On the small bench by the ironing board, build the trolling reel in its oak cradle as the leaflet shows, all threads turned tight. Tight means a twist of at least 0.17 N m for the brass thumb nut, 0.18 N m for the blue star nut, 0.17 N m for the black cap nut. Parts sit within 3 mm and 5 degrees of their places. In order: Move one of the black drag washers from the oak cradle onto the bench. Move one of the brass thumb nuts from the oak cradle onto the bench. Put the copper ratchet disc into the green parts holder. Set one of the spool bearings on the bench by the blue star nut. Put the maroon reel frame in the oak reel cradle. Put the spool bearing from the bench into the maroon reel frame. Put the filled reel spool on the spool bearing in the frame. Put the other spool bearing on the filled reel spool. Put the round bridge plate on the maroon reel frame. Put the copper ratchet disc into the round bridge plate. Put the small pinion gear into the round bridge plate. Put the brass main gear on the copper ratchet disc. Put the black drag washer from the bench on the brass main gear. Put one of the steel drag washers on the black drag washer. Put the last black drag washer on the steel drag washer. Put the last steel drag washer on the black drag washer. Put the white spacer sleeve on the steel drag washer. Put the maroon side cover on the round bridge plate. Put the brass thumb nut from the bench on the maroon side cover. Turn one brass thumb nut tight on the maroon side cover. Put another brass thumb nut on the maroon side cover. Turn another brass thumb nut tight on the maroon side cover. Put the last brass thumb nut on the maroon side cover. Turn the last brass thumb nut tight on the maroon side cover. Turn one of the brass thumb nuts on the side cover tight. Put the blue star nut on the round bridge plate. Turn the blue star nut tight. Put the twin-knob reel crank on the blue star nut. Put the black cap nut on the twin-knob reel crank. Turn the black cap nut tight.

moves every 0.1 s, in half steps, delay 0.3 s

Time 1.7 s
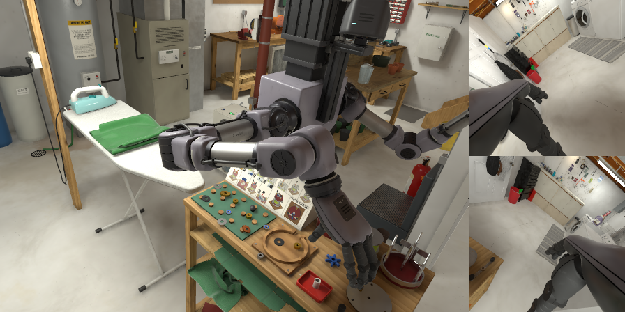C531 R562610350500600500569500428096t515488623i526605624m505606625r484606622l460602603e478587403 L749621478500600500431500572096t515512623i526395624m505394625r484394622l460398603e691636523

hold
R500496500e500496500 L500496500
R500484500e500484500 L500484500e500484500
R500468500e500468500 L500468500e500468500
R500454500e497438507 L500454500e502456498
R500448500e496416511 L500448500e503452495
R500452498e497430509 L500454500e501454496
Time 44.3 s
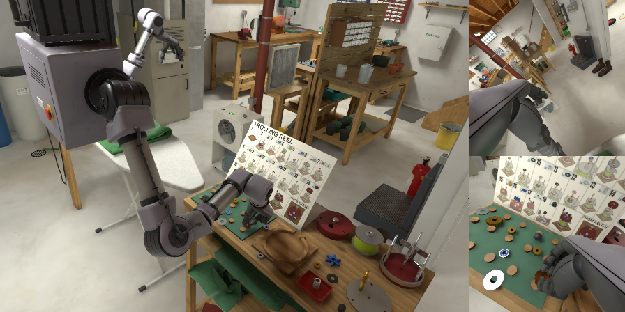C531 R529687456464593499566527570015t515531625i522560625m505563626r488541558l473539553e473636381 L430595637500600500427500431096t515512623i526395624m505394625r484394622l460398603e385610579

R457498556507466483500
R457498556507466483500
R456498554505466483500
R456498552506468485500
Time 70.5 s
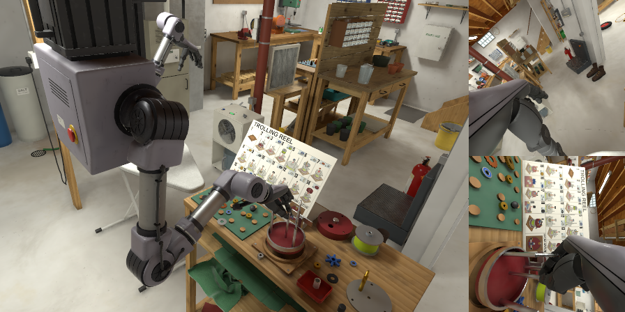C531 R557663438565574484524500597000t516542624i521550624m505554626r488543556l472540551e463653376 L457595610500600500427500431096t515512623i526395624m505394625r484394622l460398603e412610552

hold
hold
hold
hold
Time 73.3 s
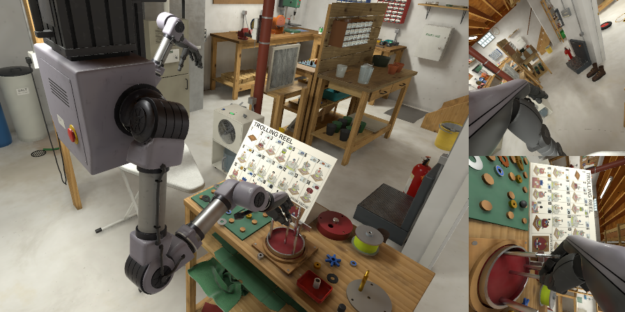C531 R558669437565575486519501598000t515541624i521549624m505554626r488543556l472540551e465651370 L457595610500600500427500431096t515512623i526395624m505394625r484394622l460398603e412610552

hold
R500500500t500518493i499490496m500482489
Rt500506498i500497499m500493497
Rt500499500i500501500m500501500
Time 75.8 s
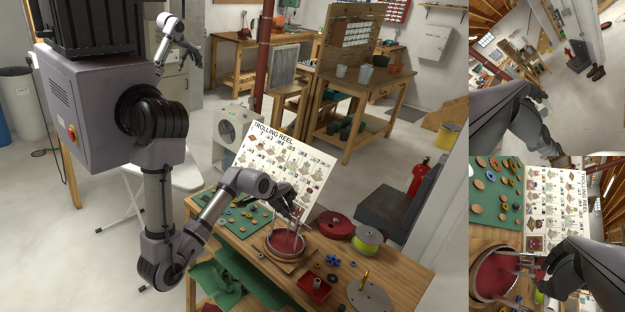C531 R558660438563576485519504598018t515530624i522563625m505564625r489540566l473538559e471652372 L457595610500600500427500431096t515512623i526395624m505394625r484394622l460398603e412610552

Rt500495501i500507502m500496498
Rt500483503i502520504m500485485
Rt500468501i503529502m500479467
Rt500464498i503533497m500486460
Rt500473496i502523496m500496467
Rm500500482
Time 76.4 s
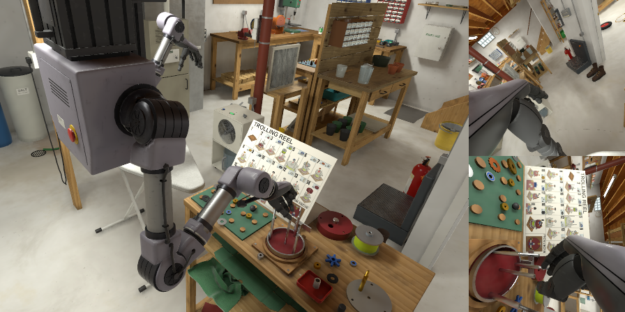C531 R558660438563576485519504598024t515525625i523571627m505558621r489540566l473538559e471652372 L457595610500600500427500431096t515512623i526395624m505394625r484394622l460398603e412610552

Rm500499492
Rm500499496
hold
hold
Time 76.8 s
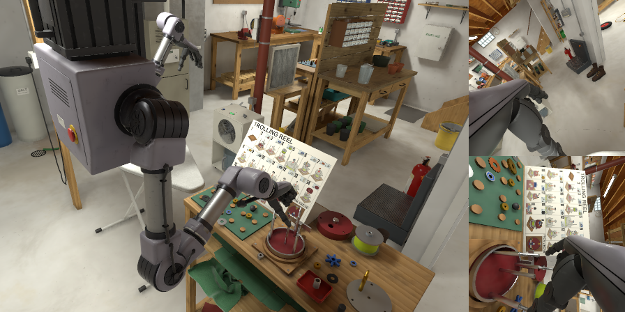C531 R558660438563576485519504598069t515490623i526604625m505544578r489540566l473538559e471652372 L457595610500600500427500431096t515512623i526395624m505394625r484394622l460398603e412610552

R500478500
R504452499t501507502i500496501
R518432497501502506500t500510502i499492501
R535434494504504511500t500513501i499489501
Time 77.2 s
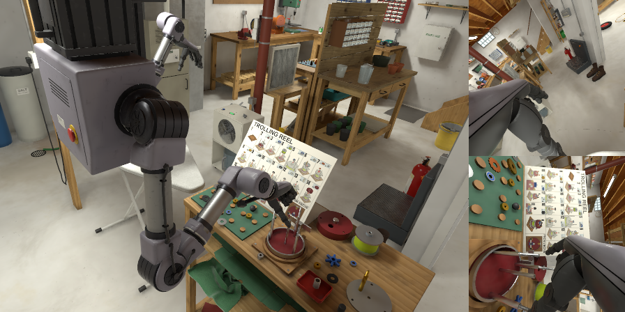C531 R558660437563576485519504598071t514488623i526605625m505543574r489540566l473538559e471652372 L457595610500600500427500431096t515512623i526395624m505394625r484394622l460398603e412610552

R563474487507508517500t500512498i499489500
R580528482510510525500t500510494i499490496
R590558479511512529500t500509490i499490491
R591562476513512528500t500509487i499490487
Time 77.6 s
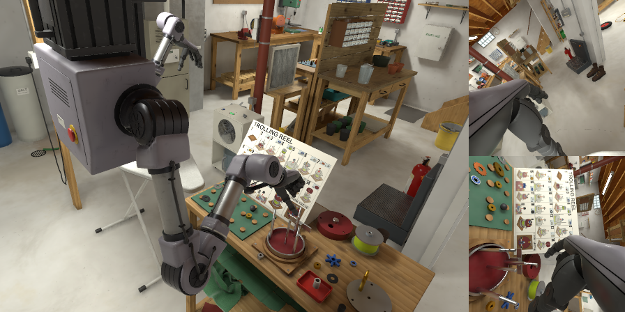C531 R563647437559579485520503598054t515500625i525595626m505543574r489540566l473538559e486648367 L457595610500600500427500431096t515512623i526395624m505394625r484394622l460398603e412610552

R588562479513512526500t500510489i499491488
R592564478513512526500t500510493i499491492
R590564481513512526500t500511497i499490496
R592566478513512526500t500507499i499490499
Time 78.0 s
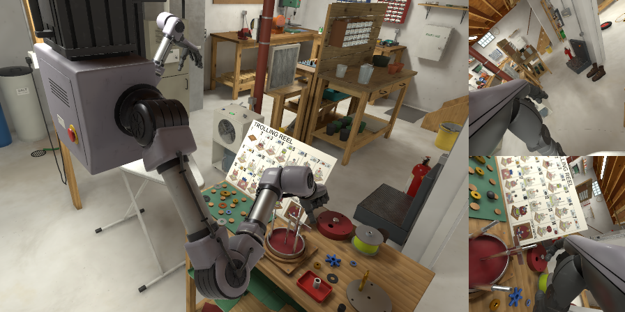C531 R581659432541590487528501596034t515513613i524580615m505543574r489540566l473538559e506632353 L457595610500600500427500431096t515512623i526395624m505394625r484394622l460398603e412609552

R594566478513512526500i499495500
R590564479511512527500i500497500
R588562479510510525500
R580560482510510523500t500501500
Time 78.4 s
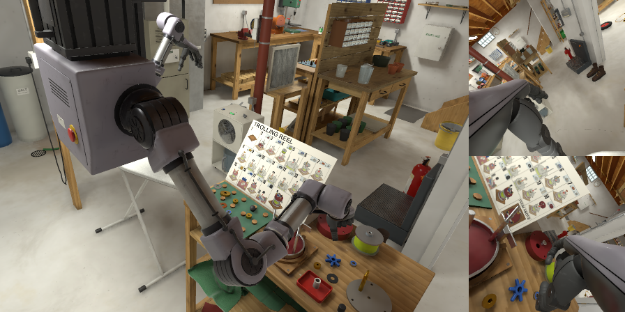C531 R599672428522597492537500593017t515524608i523568609m505543574r489540566l473538559e516630359 L457595610500600500427500431096t515512623i526395624m505394625r484394622l460398603e412610552

R557554488507508517500t500498500i500499500
R532548497504504510500t501502500i500496499m500500499r500500499l500500499
R514534500t500501500i500499500m500501500r500500501l500500501
R504514501500500500500t500502500i500499500r500500501l500500499
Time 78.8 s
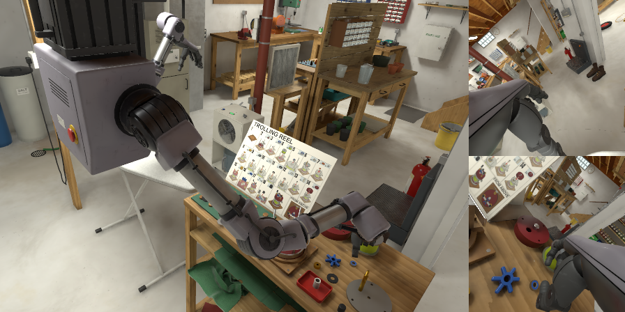C531 R616684424503600499544500590015t515525608i523567609m505543574r489540566l473538559e528628377 L457595610500600500427500431096t515512623i526395624m505394625r484394622l460398603e412610552

R500504500i500502501m500500501r500500501l500500501
hold
hold
hold
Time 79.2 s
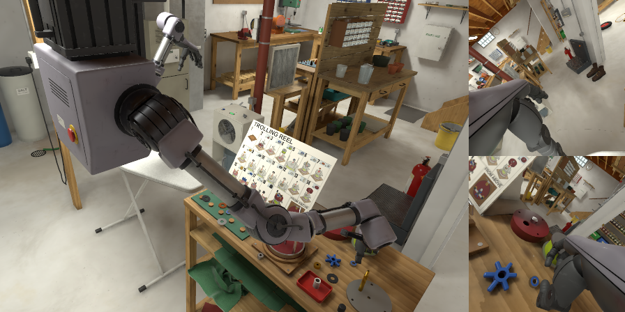C531 R619690424500600500545500589014t515526608i523565609m505544574r489540566l473538559e533625386 L457595610500600500427500431096t515512623i526395624m505394625r484394622l460398603e412610552

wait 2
R500516500500496500500
R500534500500490500500
R500544502500488500500
R500542500500490500500
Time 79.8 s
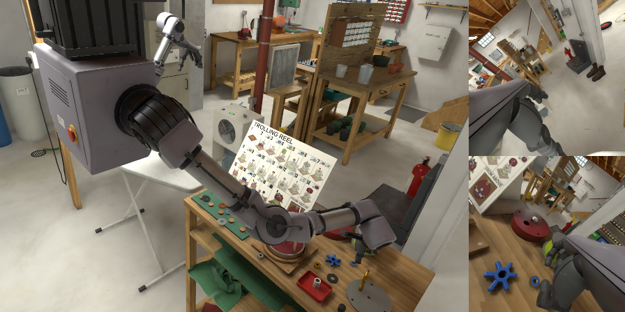C531 R619690424500600500545500589014t515526608i523566610m505544575r489540566l473538560e532626386 L457595610500600500427500431096t515512623i526395624m505394625r484394622l460398603e412610552

R498536500500494500500
R498524500
R500512500
hold
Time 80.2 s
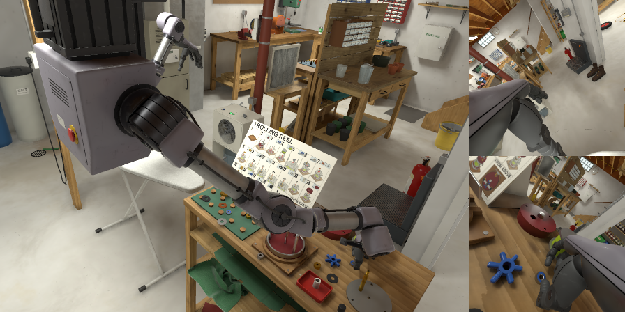C531 R619698424500600500538500592014t515526608i523566610m505544575r489540566l473538560e537622394 L457595610500600500427500431096t515512623i526395624m505394625r484394622l460398603e412610552

hold
Rt500502500i500498500
Rt500505500i499495500
hold
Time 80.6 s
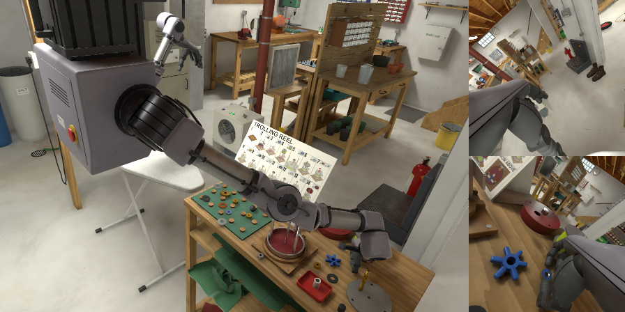C531 R618701424500600500537500593014t515526608i523566610m505544575r489540566l473538560e540618399 L457595610500600500427500431096t515512623i526395624m505394625r484394622l460398603e412610552

Ri499495500
Rt500498500i500499499
Rt501500499i500497498m500500499r500500499l500500499
Rt501503498i500495497m500500497r500500497l500500497
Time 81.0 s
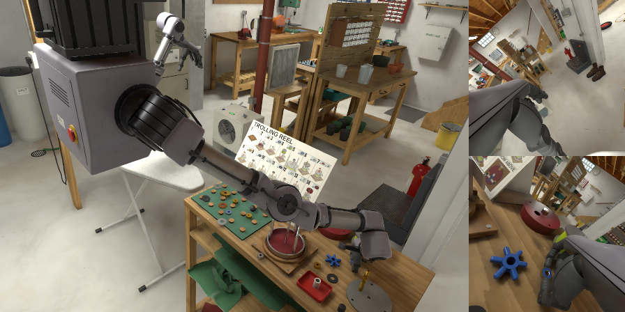C531 R618701424500600500537500593008t515530608i522562610m505544575r489540566l473538560e540618399 L457595610500600500427500431096t515512623i526395624m505394625r484394622l460398603e412610552

Rt501506498
Rm500500497r500500497
Rt501507498i500494498m500500497r500500497l500500498
Rm500500497l500500498
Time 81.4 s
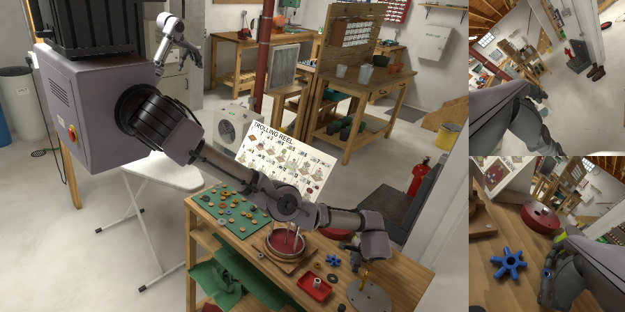C531 R618701424500600500537500593008t516529608i522560609m505544573r489540565l473538558e540618399 L457595610500600500427500431096t515512623i526395624m505394625r484394622l460398603e412610552

Rm500500497r500500497l500500498
Rm500500497r500500497l500500498
R500496500m500500497l500501498
R502480500m500500497r500501497l500501498
